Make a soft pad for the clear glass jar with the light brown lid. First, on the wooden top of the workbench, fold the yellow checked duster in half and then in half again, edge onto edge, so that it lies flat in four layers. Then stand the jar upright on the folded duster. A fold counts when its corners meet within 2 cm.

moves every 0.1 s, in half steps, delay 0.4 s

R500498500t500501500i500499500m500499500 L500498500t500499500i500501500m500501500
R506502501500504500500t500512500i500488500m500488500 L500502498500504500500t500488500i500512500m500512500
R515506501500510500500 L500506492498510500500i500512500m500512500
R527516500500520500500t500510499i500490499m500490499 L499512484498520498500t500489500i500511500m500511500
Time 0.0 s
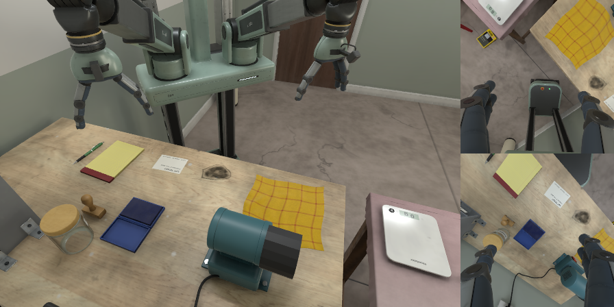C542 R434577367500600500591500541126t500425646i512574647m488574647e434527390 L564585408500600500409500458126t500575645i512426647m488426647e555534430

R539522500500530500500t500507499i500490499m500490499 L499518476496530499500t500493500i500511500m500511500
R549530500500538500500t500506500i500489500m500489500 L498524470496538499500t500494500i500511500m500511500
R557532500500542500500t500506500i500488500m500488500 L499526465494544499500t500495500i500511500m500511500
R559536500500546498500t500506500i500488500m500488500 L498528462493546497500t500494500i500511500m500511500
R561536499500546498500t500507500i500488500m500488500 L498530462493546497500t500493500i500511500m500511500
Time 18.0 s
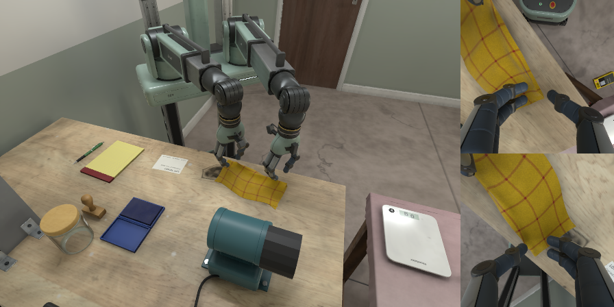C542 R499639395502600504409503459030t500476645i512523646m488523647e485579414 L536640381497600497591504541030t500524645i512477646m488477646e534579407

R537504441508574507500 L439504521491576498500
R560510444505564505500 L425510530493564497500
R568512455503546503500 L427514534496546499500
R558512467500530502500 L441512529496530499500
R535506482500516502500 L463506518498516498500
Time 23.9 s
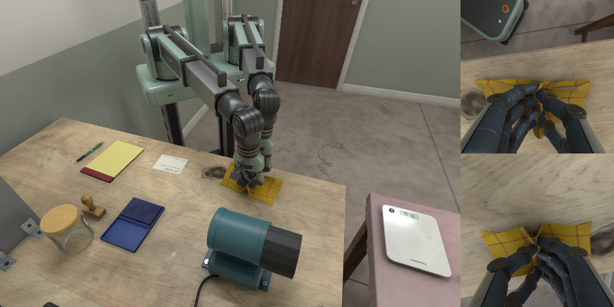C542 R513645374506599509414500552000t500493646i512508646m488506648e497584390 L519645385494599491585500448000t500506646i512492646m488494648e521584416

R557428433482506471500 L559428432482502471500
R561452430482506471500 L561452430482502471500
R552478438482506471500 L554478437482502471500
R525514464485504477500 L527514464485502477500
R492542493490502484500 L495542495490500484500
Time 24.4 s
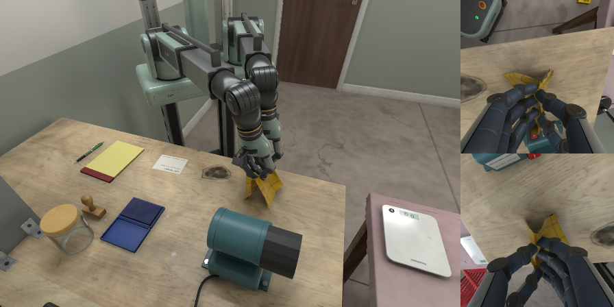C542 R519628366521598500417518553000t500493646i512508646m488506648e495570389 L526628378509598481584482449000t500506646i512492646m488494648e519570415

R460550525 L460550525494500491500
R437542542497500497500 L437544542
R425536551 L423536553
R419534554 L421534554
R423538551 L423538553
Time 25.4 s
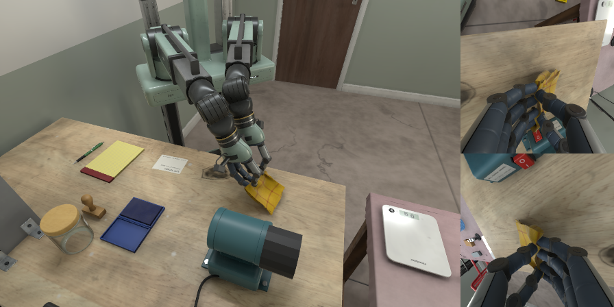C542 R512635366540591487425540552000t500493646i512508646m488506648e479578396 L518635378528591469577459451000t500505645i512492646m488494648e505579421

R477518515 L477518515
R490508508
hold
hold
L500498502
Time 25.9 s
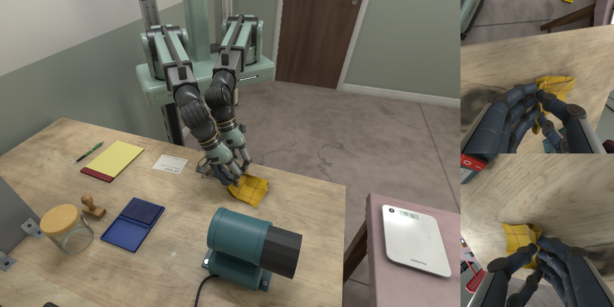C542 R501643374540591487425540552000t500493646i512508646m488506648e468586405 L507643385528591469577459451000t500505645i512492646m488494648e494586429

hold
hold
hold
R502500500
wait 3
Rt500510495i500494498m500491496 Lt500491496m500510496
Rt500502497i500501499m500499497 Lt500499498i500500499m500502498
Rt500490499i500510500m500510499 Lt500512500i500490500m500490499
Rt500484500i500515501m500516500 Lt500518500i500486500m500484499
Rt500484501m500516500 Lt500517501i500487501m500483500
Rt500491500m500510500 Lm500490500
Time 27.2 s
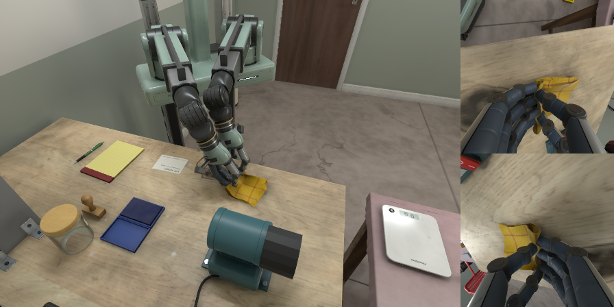C542 R499645375540591487425540552000t500493646i512508646m488506648e467587406 L506645386528591469577460451000t500505645i512492646m488494648e493587430

Rt500497500i500503500m500504500
Lt500501500
R500498500502500502500 L500498500502500502500
R495498503506500511500 L495498503506500511500
R491498506512500520500 L491498506513500522500
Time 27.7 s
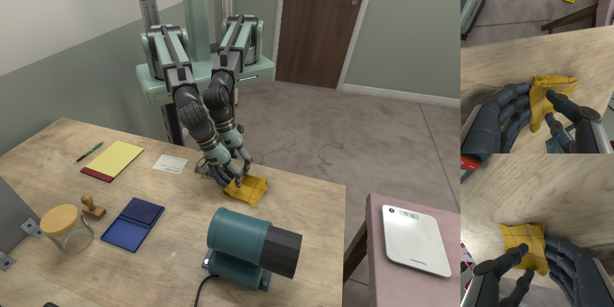C542 R499645375540591487425540552026t500477646i512521647m488521647e467587406 L506645386528591469577460451026t500522646i512479646m488479647e493587430

R490498508516498527500 L490500508518500529500
R488500509519498531500 L488500509521502530500
R488504509521498532500 L488504509521502530500
R488506509521498532500 L488506509519502531500
R490510508521498530500 L490510508519502531500
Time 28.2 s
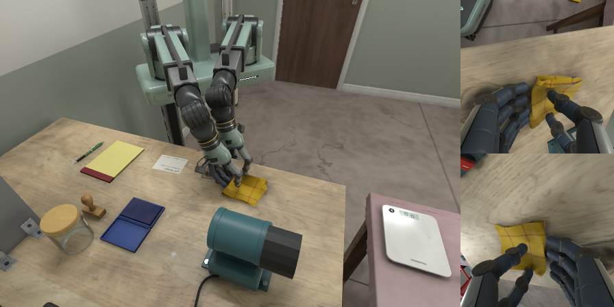C542 R498645375533594491422533554030t500476645i512523647m488523647e469586405 L505645387521594473580467450030t500524646i512477647m488477647e495586429

R491510506518498525500 L491510506516502527500
R495508505512498516500
R498496502 L497496503506500509500
R500468500 L500468500
R513446493498500498500 L513448493500500498500
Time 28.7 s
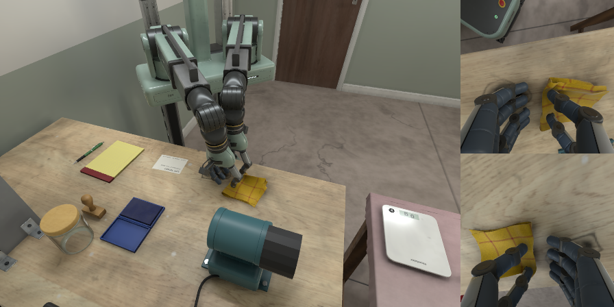C542 R495646377512599506417507555030t500476645i512523647m488523647e478584398 L501646389500599487584493446030t500524646i512477647m488477647e503584423

R540442475495500495500 L542442475497500495500
R570456454494500491500 L570456456494500489500
R593474439491502488500 L593472439491498488500
R602490433491502486500 L600490434491498486500
R601508436491502486500 L601508436491498486500
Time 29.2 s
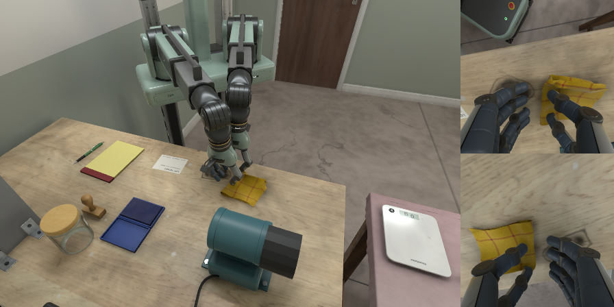C542 R495643377507599509416501555030t500476645i512523647m488523647e481582395 L501643389494599490584500445030t500524646i512477647m488477647e506582420

R586524445491500488500 L586526445491500488500
R558544463494500491500 L558544463494500491500
R529550482 L529550482
R509538496 L509538496
R502518500 L502518500
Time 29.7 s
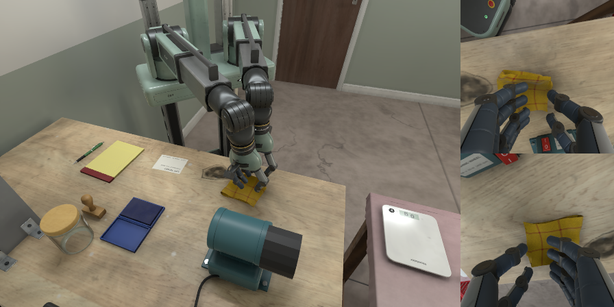C542 R514639365515599503417511555030t500476645i512523647m488523647e492578386 L521638376503599485584489446030t500524646i512477647m488477647e517578412

hold
hold
Li500499500
hold
Rt500499500i500502500m500501500
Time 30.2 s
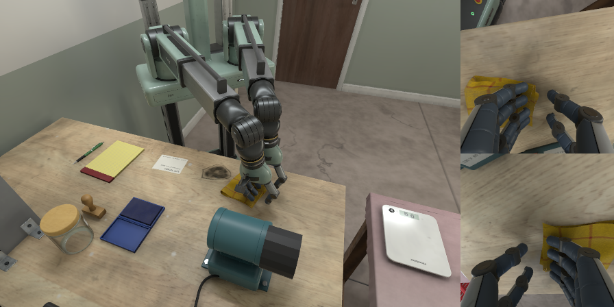C542 R520646361518598501418515555029t500476645i512522647m488523647e497585382 L526646373506598483583485447030t500524646i512478647m488477647e521585408

R498484500t500487500i500516500m500513500 L501484504
R498460498t500475500i500532499m500525500 L504460507
R481432498t500467500i500547497m500534500 L513432514
R459412499498498500500t500473499i500531498m500529499 L523412524
R430408499497496503500t500482499i500513499m500518499 L536408533502500500500
R408414501497492503500i500500501 L545414539
R394424502497492505500 L550424543504500501500
R386430502497492505500t500499500 L554430542504500501500
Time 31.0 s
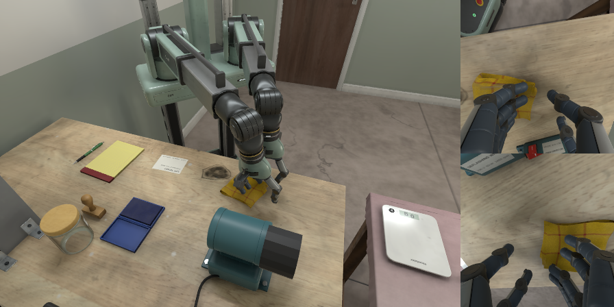C542 R519641361518598501418515555077t500453646i512551647m488545648e497581382 L527641374506598483583485447030t500524646i512477646m488477647e521581409

R383434498497492505500 L554434544505500503500
R380440495495492505500i500499500 L557440545504500501500
R377450487495490507500 L559448547504500501500
R375462480495490507500 L563456546504500501500
R375474469495490507500 L563466548507500503500
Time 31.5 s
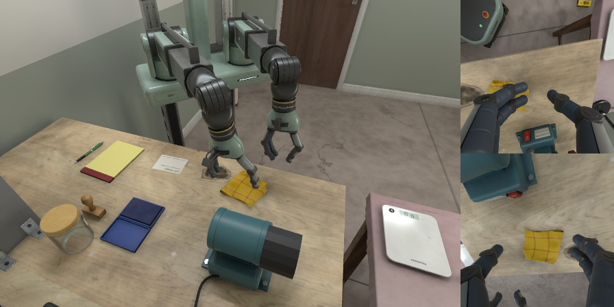C542 R498622361516599499415514551110t500436645i512564646m488563647e482566384 L537622382506599485583487446030t500524646i512477647m488477647e529566416

R375484461495490507500 L565476547
R374490457496490509500 L565484547507500503500
R374494455496490509500 L565488547506500501500
R376496455496490509500 L565488547506500501500
R375498453495488507500 L567488547506500501500
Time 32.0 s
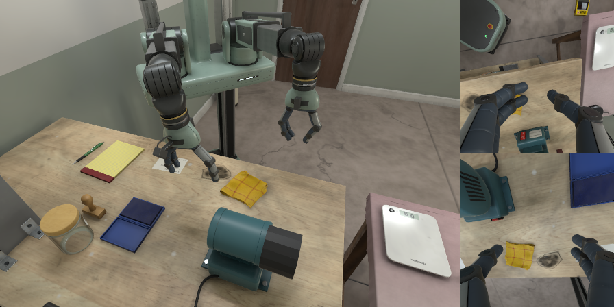C542 R472614357512599497411513544110t500436645i512563646m488563647e462558383 L550613392504599488583490446030t500524646i512477647m488477647e540557423

R375498453495488507500 L567488547507500503500
R374498453495488507500 L565488547
R375496453496490509500 L565488547506500501500
R376496455496490509500 L566488549506500501500
R376496455496490509500 L567490547506500501500
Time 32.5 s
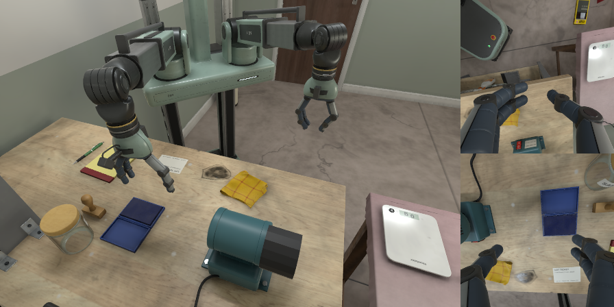C542 R448613348508600495408509537110t500436645i512563646m488563647e442557376 L562611401503600492584493446030t500524646i512477647m488477647e552555429

R376498455496490509500 L565490547505500503500
R380498454495490507500 L563490546505500503500
R386498457495490507500 L561488544504500501500
R405496465495492507500 L551490538504500501500
R427496473497494507500 L539492529504500499500
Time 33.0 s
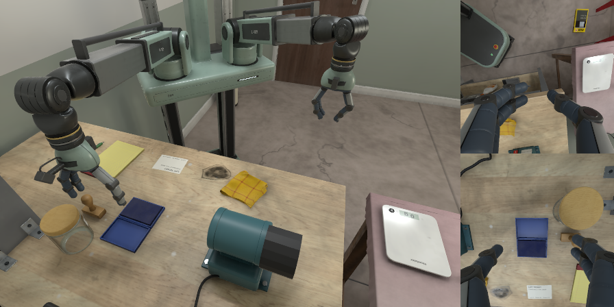C542 R419613337502600492404505529110t500436645i512563646m488563647e422556367 L578608412502600496584497445030t500524646i512477647m488477647e564553435

R454498483 L524496517
R478498492498498502500 L514498509502500500500
hold
L502498502
hold
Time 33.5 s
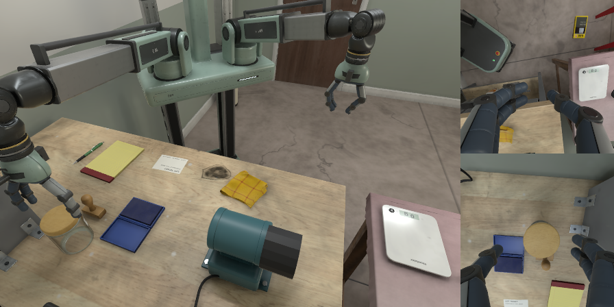C542 R398612329498599490403501523110t500436645i512563646m488563647e405556359 L588607420500600499584499445030t500524646i512477647m488477647e575551441

R500498500
R500500502502500500500t500505500i500495500m500495500
R502512508506500499500t500504501i500497501m500498501
R505528515510500498500t500504500i500496500m500496500
R505554515510500498500t500502501i500497501
R504576509508500498500t500501500i500499500
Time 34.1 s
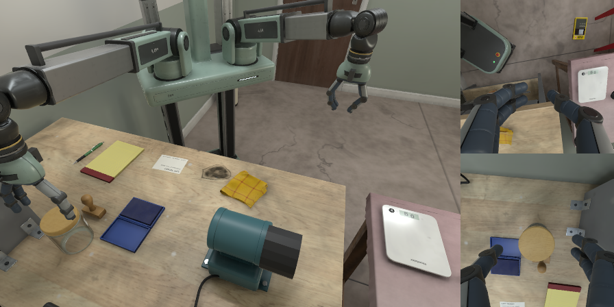C542 R396613328498599489402500522109t500436645i512563646m488563647e403556359 L589606421500600500584500445030t500524646i512477647m488477647e576551441

R501590504t500502500i500497500m500499500
R500590502t500499500i500501500m500501500
R500576502502500500500t500503500i500498500m500497500
R500556502t500500499i500501500m500500499
hold
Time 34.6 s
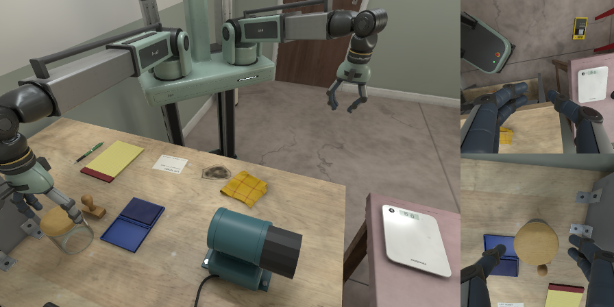C542 R397622330499600495402500522100t500441646i512558647m488558647e403562358 L589606421500600500584499445030t500524646i512477647m488477647e576551441

R500512500m500502500
Rt500499500
hold
hold
Rt500508500i500494500m500493500
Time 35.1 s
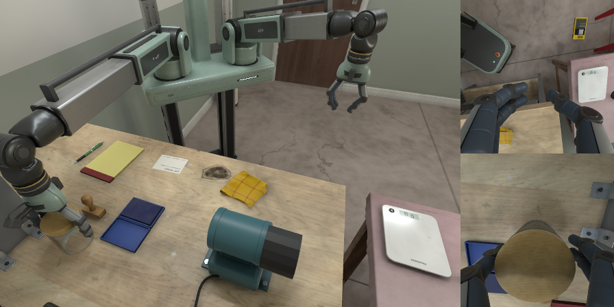C542 R397635330499600496402500522098t500442645i512557647m488557646e403575357 L589606421500600500584499445030t500524646i512477647m488477647e576551441

Rt500513500i500489500m500488500
Ri500489500m500488500
Rt500507500i500489500m500488500
Rt500493500i500495500m500495500
Rt500499501m500497500
Rt500512500i500491499m500490499
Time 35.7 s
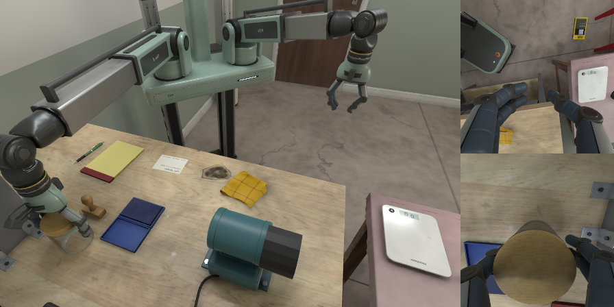C542 R397636330499600496402500522083t500450645i512550647m488550647e403575357 L589606421500600500584499445030t500524646i512477647m488477647e576551441

Rt500526498i500482498m500482498
Rt500524497i500483498m500482498
Rt500529495i500476496m500475496
Rm500474496
Rt500529495
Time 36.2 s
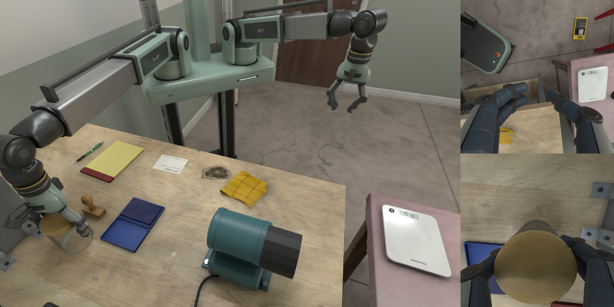C542 R397636330499600496402500522073t500452646i512542647m488543646e403575357 L589606421500600500584499445030t500524646i512477647m488477647e576551441

Rm500475496
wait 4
R500496502
hold
hold
R507480503
R516460507
R534436513
R554424521
R582436532
R607458541
R620480546
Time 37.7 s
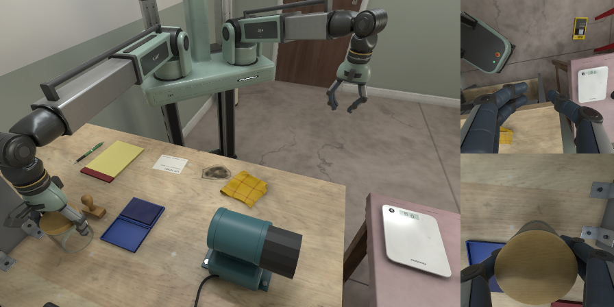C542 R398634331499600496402500522071t500453646i512541647m488542646e403574358 L589606421500600500584499445030t500524646i512477647m488477647e576551441

R627490549
R629494548
R629496548
R629496548
R627496549
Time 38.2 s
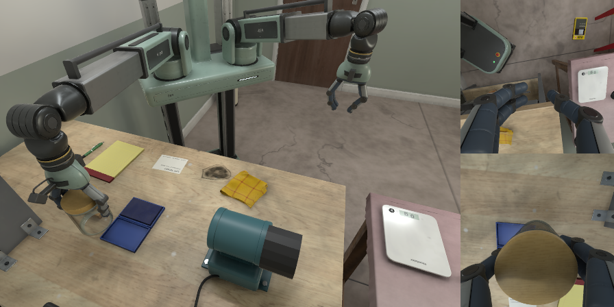C542 R414624337499600496402500522071t500453646i512541647m488542646e418565364 L589606421500600500584499445030t500524646i512477647m488477647e576551441

R627496549
R627496551
R627496551
R629496550
R627496549
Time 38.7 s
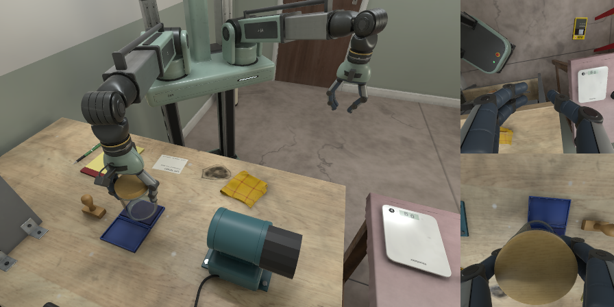C542 R442623347499600496402500522071t500453646i512541647m488542646e441565375 L589606421500600500584499445030t500524646i512477647m488477647e576551441

R627496549
R627496549
R627498549
R627498549
R623504548
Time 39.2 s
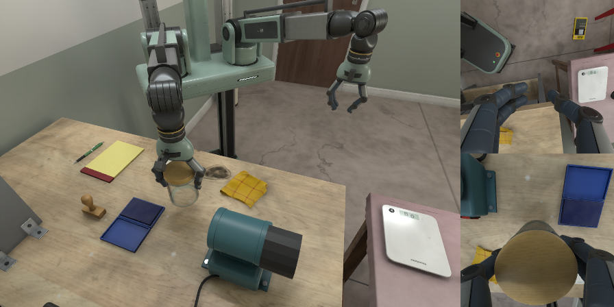C542 R466623356499600496402500522071t500453646i512541647m488542646e463565384 L589606421500600500584499445030t500524646i512477647m488477647e576551441

R611516542
R596530537
R573544527
R552548522
R529544512
